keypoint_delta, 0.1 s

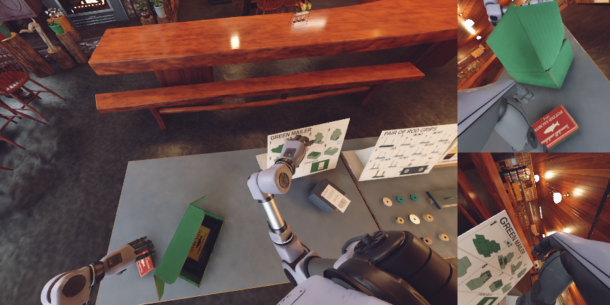R 274 530 295, 70 67 24, 12 -45 89, 79, tips 15 0 124, 25 93 125, 5 94 125, -15 94 122, -38 92 108. L -368 754 -73, 2 100 1, -83 2 -56, 96, tips 15 12 123, 26 -104 125, 5 -106 125, -16 -106 122, -39 -101 104. Base. Head -32 61. Camera 1621, 0 87 49, 100 0 0

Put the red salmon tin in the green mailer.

R500500499500503496502499504t500500500i500500500m500500500r500501500l500500500 L501500499499501500499501500t500500501i500498498m500500500r500500500l500498500 B504501493
